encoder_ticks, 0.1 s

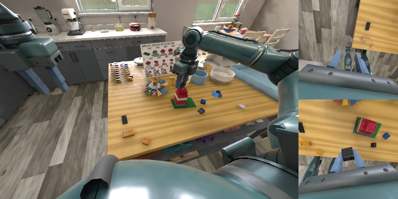R joints 97 63 -87 102 95 -98 25, 448 -323 1035, -1 1 -100, 24 -97 -1, 31. L joints 125 37 -101 101 119 -97 53, 417 148 1160, 0 1 -100, -16 -99 -1, 41. Torso joints 405. Base. Head -20 44. Camera 107 -28 1338, 68 -25 -69, -34 -94 0
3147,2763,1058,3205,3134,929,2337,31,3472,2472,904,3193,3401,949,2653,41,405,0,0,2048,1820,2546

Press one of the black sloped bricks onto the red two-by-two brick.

3132,2755,1059,3166,3119,936,2191,0,3472,2472,904,3193,3401,949,2653,41,405,0,0,2048,1820,2546
